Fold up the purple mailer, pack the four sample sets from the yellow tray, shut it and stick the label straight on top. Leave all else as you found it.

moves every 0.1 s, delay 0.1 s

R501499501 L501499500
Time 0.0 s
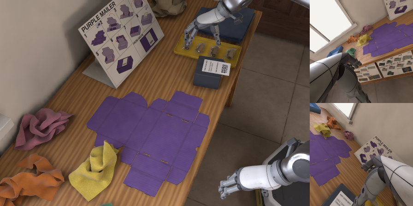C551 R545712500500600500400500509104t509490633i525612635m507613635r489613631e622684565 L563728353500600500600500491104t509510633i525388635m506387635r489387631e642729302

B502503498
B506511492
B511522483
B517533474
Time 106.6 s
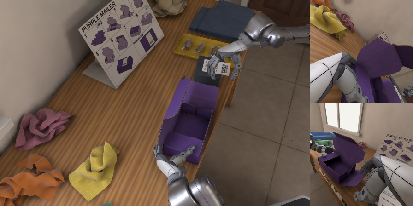C551 R564730471491590458400492505059t513514634i525589635m506589636r489589632e677712509 L516749407545513589587472460103t509511632i524396637m507387635r489387631e583772305

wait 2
Li500503500
hold
Li500502500
Li500503501
Li500504501
hold
Li499503501
hold
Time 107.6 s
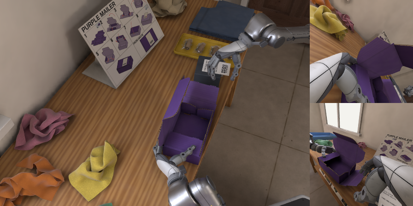C551 R564730471491590458400492505059t513514634i525589635m506589636r489589632e677712509 L516749407545512589587472460103t509511632i525396637m507387635r489387631e583772305

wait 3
Li500503500
hold
Li500501500
Li500502501
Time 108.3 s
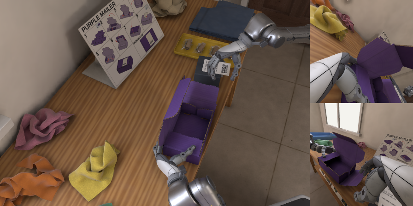C551 R564730471491590458400492505059t513514634i525589635m506589636r489589632e677712509 L516749407545512589587472460102t509511632i524396637m507387635r489387631e583772305

hold
hold
hold
Li499503500
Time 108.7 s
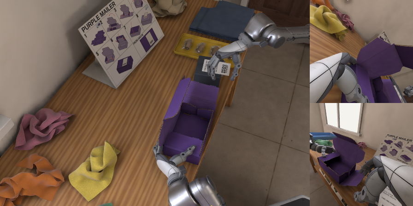C551 R564730471491590458400492505059t513514634i525589635m506589636r489589632e677712509 L516749407545512589587472460103t509511632i525395637m507387635r489387631e583772305

Li499502500
hold
Li500501500
hold
Li500502501
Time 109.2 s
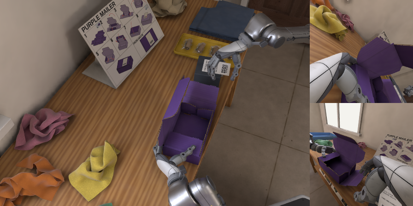C551 R564730471491590458400492505059t513514634i525589635m506589636r489589632e677712509 L516749407545512589587472460103t509511632i524395636m507387635r489387631e583772305

Li500503501
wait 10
Li499502500
hold
hold
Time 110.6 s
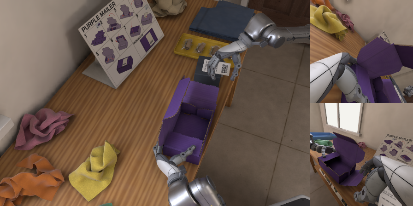C551 R564730471491590458400492505059t513514634i525589635m506589636r489589632e677712509 L516749407545512589587472460103t509511632i524396637m507387635r489387631e583772305

Li500503501
hold
hold
hold
hold
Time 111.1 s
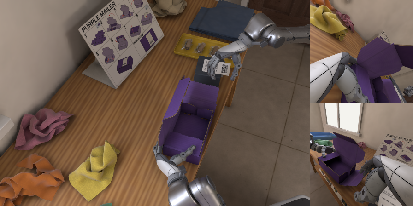C551 R564730471491590458400492505059t513514634i525589635m506589636r489589632e677712509 L516749407545512589587472460103t509511632i524396637m507387635r489387631e583772305

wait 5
Li499503500
hold
hold
hold
hold
Li500503501
Li500504501
hold
Li500505501
hold
hold
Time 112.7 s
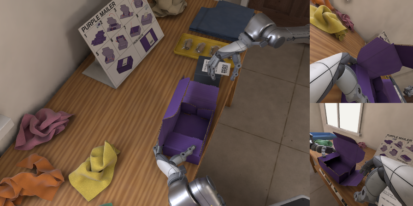C551 R564730471491590458400492505059t513514634i525589635m506589636r489589632e677712509 L516749407545512589587472460103t509511632i524397637m507387635r489387631e583772305

hold
hold
hold
Li499505501
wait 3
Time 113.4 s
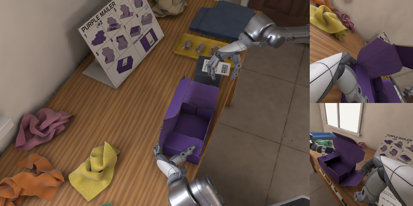C551 R564730471491590458400492505059t513514634i525589635m506589636r489589632e677712509 L516749407545512589587472460102t509511632i524397637m507387635r489387631e583772305

Li500504501
hold
hold
Li499503500
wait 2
Li500503501
Li500502501
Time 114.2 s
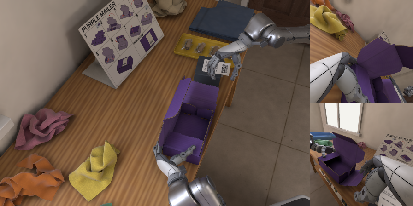C551 R564730471491590458400492505059t513514634i525589635m506589636r489589632e677712509 L516749407545512589587472460102t509511632i524397637m507387635r489387631e583772305

Li500503501
hold
Li500503500
hold
Li500502500
Li500502501
Li500503501
Li500503501
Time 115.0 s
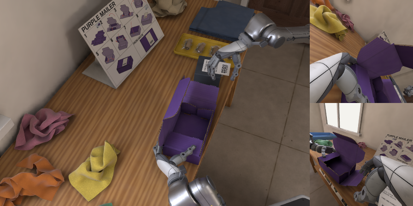C551 R564730471491590458400492505059t513514634i525589635m506589636r489589632e677712509 L516749407545512589587472460103t509511632i524396637m507387635r489387631e583772305

R499501501500499500500t500502500i500499500m500499499r500499500
R499512510502496502500t501505500i500495500m500495499r500496500 Li499503500
R498527521505493505500t501506500m500495500r500495500 Li499503500
R498536519505494504500i500495500m500496500r500495500 Li499501500
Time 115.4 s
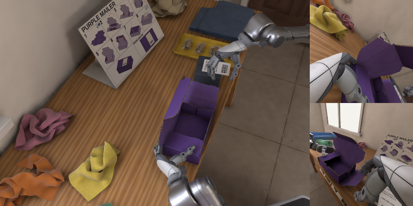C551 R563731472491591458400491502055t513516634i525587635m506587635r489588632e677712509 L516749407545512589587472460103t509511632i524396637m507387635r489387631e583772305

R498538509t500501500i500499500m500500501r499496500 Li500502501
R497532496t501513498i500493499m500497499
R496525487t500500501i500498500m500498500
R494519481t500507500i500495500m500496500 Li500503500
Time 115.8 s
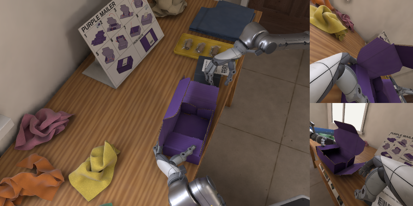C551 R563746477490592462401488496044t514522633i525581635m506584635r488582632e679719507 L516749407545513589587472460103t509511632i524395637m507387635r489387631e583772305

R492516478500500501500t499495501i500502501m500499501
R492515477 Li500501500
R492515477 Li499501501
R492511480501497501500 Li499502501
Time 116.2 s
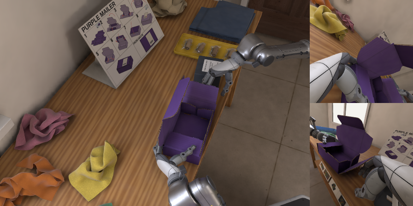C551 R560753469489592462401487496042t514522634i525580636m506581636r488582632e676726504 L516749407545512589587472460103t509511632i525396637m507387635r489387631e583772305

R491506484502493502500
R491497491503489504500 Li500504500
R491492496504485506500 Li500502500
R490489498505483507500
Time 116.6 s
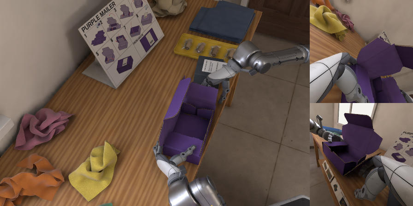C551 R556756462490592463402484487044t514521634i525581636m506581636r488582632e671728502 L516749407545512589587472460103t509511632i524396637m507387635r489387631e583772305

R489488498505482507500
R489488496504482507500
R489489495503482507500
R489490494503482507500
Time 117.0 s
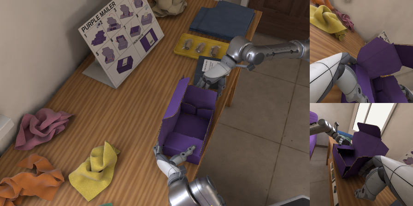C551 R552751461489594467410477462044t514521634i525581636m506581636r488582632e664724503 L516749407545512589587472460103t509511632i524395636m507387635r489387631e583772305

R488490494503482508500 Li500502501
R489489495502482508500i501501500 Li500503501
R490487497501482508500
R491485499501482507500
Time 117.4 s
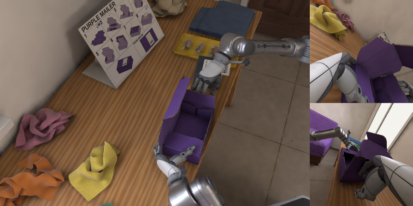C551 R548747459487594468426469440044t514521634i525580636m506581636r488582632e656723501 L516749407545513589587472460104t509511632i525394637m507387635r489387631e583772305

R492483501500482507500 Li499502500
R493482502500482507500
R493482502499483508500
R495487501500488505500i499500500
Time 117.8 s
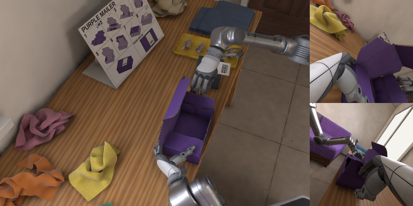C551 R544740459486593465447463424044t514521634i525581636m506580636r488582632e647721498 L516749407545512589587472460103t509511632i524396637m507387635r489387631e583772305

R498495500500495502500m500501500
hold
R500500500500500500500
Rm500502500 Li500502501
